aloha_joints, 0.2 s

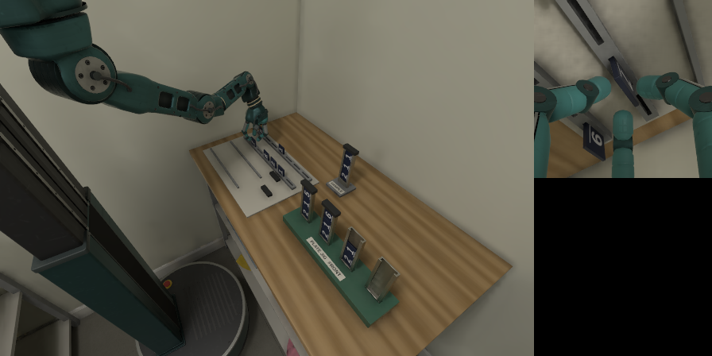R joints -35 47 45 -29 -92 -90, 533 288 914, -11 17 -98, -55 81 20, 27, tips 0 -21 152, 19 11 152, -19 11 152. Torso joints 753. Base. Camera 191 -587 1551, 29 66 -69, 89 -45 -5
[-0.610, 0.817, 0.789, -0.498, -1.608, -1.571, 0.18, 0.000, -0.021, 0.152, 0.019, 0.011, 0.152, -0.019, 0.011, 0.152, 0.753, 0.000, 0.000, 0.000]

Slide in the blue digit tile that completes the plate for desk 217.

[-0.610, 0.822, 0.732, -0.499, -1.561, -1.545, 0.13, 0.000, -0.016, 0.152, 0.016, 0.009, 0.152, -0.016, 0.009, 0.152, 0.753, 0.000, 0.000, 0.000]
